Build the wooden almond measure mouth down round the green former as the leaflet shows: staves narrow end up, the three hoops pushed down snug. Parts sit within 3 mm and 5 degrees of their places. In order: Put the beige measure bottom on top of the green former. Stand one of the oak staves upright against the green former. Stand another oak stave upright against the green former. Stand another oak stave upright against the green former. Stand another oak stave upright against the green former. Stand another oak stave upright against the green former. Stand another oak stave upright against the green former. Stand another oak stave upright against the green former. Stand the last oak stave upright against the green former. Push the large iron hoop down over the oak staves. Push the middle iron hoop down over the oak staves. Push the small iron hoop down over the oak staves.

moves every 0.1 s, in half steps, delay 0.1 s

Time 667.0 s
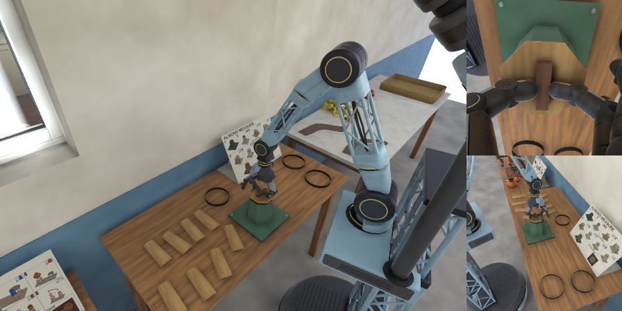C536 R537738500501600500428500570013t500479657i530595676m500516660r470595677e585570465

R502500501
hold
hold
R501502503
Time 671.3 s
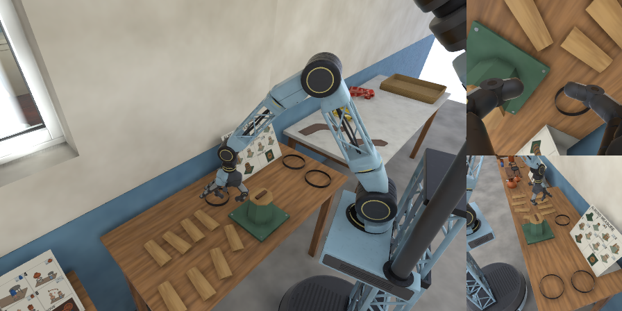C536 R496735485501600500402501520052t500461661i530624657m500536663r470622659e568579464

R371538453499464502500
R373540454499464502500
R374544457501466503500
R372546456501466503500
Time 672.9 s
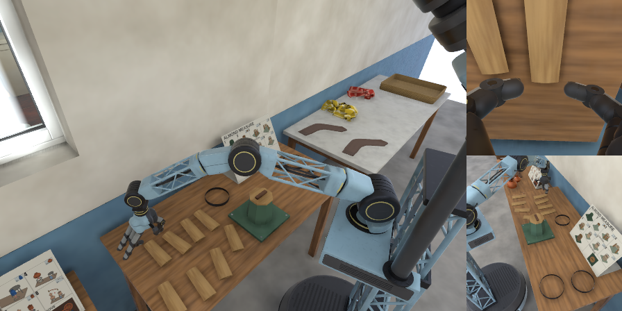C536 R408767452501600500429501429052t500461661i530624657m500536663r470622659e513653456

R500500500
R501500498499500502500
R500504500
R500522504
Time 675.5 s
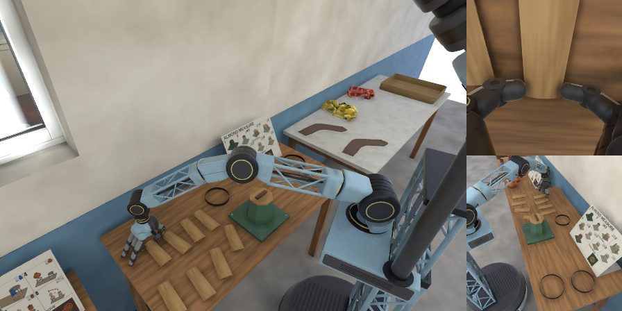C536 R407779453500600500431500427041t500466658i530612667m500530659r470614666e512661457

Ri500496502m500493498r500501500
Rt500505499i500493504m500492498r500500499
Rt500505498i500492505m500491497r500498501
R500500500t500504499i500492505m500493498r500494504
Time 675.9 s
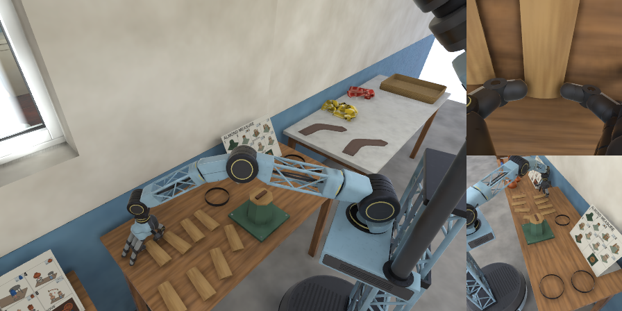C536 R407779453500600500431500427041t500467658i530607670m500530660r470611668e512660457

R502496501i500492504m500495499r500492505
R503488499t500503499i500496502m500496499r500495503
R504474497t500502499i500501499m500497499r500500499
R505464494i500507496
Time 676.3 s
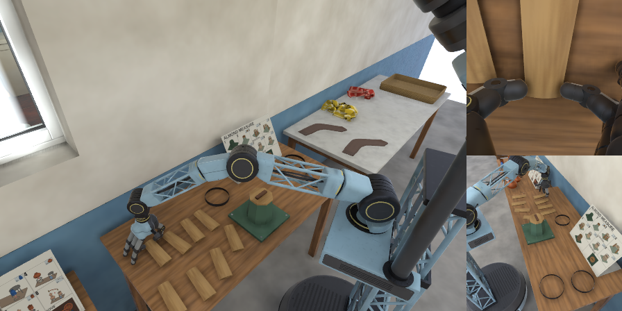C536 R407777453500600500431500427040t500467658i530600673m500531661r470604672e512659457

R509454491i500509495r500505497
R513452488i500509495m500497499r500507496
R516450486i500508495r500507496
R521452481t500501500i500506496r500506496
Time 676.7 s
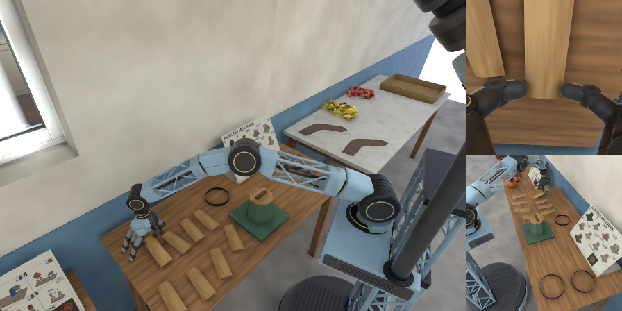C536 R409769452500600500431500427042t500466658i530609669m500531661r470610668e514651456

R522452478i500505496r500505496
R526456475i500504497m500497499r500504497
R526462475
R528468476i500502498m500498499r500502498
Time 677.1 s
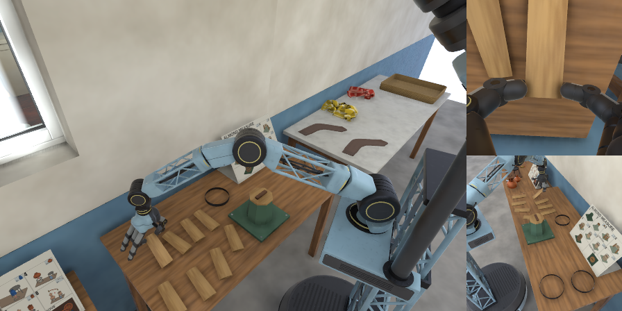C536 R413759447500600500431500427041t500466659i530616664m500531661r470616664e517639455

R525474477i500502499r500501499
R521480481r500502499
R513488487
R509494491i500502498
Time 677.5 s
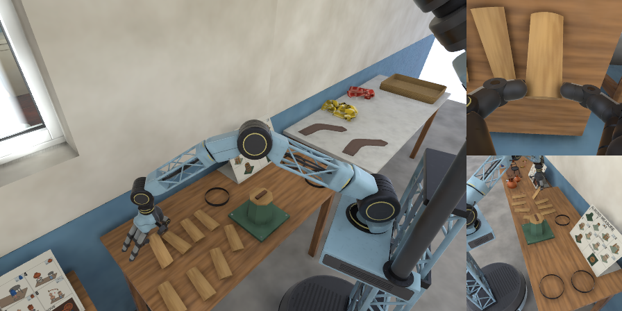C536 R418753443500600500431500427041t500466659i530620662m500531661r470619662e521631454

R504498496r500501499
R503500499r500502498
hold
Rr500499500
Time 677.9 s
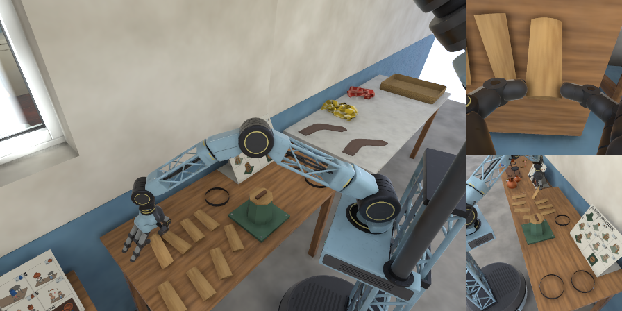C536 R420752442500600500431500427041t500466659i530618663m500531661r470620661e521629453

Rt500502499r500499501
R500498500t500504499i500502498m500495498r500496504
R500494500i500499500r500493505
R504490502500510500500i500498502m500494498r500493505
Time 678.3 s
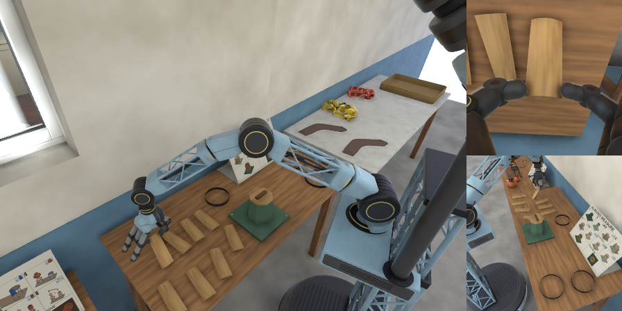C536 R419752442500600500431500427041t500466659i530617664m500531661r470619662e521629453

R508486506502526501500t500504498i500499501r500494504
R520480514504542502500i500499500r500492505
R532474525504554504500t500505498i500498502m500493497r500492505
R552472539506564505500t500506498i500496503m500491497r500492505
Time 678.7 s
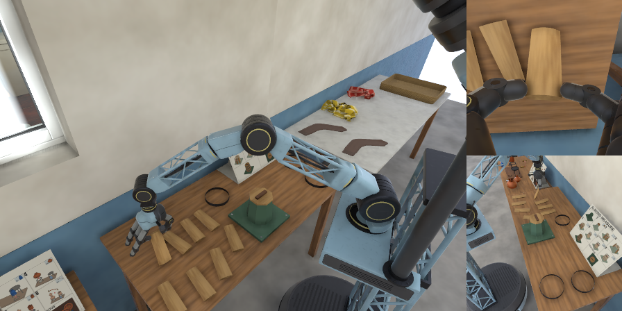C536 R422749444499600502418500443041t500466659i530613667m500531661r470609669e523626452

R568470552507570504500i500492505m500490496r500492505
R582470559509572500500i500494504m500489496r500492504
R590470565511574501500t500507497i500497502m500488495
R595474570512572499500i500497502r500496502
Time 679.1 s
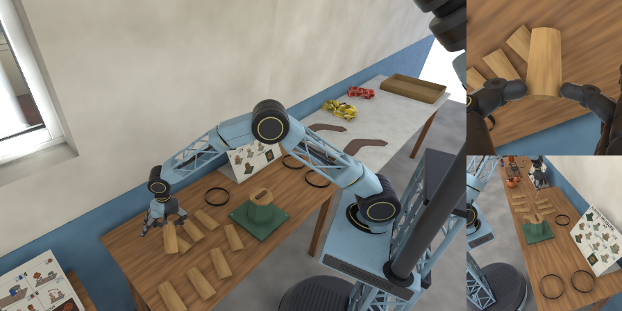C536 R436743454499600508401500488041t500466659i530606671m500531661r470599674e531611449

R598474572513572497500i500498501r500497501
R599476574513572493500r500497501
R600476573513572493500
R600480573512572490500i500498501
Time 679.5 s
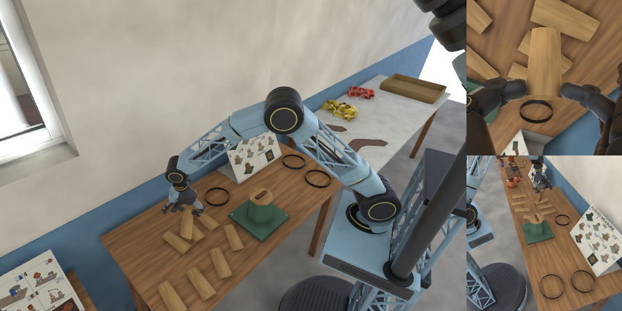C536 R455737469506599515408500539041t500466659i530604672m500531661r470595676e540599445

R597482573512572490500
R597488575511572487500
R597492575509572487500i500497501
R598498576507572486500
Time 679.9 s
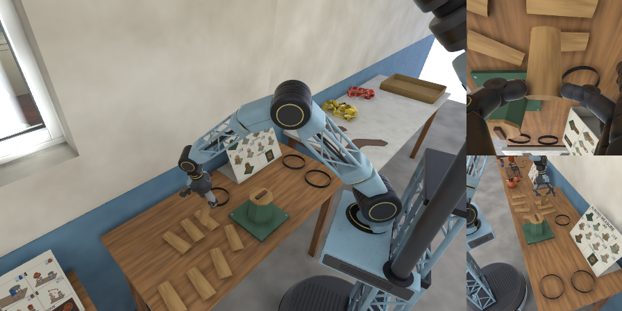C536 R475734484519597515438500579041t500466659i530602673m500531661r470594676e545594443

R596502577505572485500i500497501
R595508574504572484500i500496502e499506542
R595512574501572485500e497510550
R595518574500572487500i500496502e495514555
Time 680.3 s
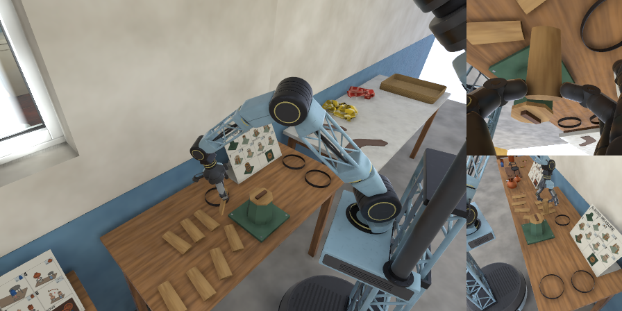C536 R494734499534594505485500599041t500466659i530598675m500531661r470594676e546594448

R593522573500574487500
R584524564497572487500
R577526556496570489500
R563524540495562493500
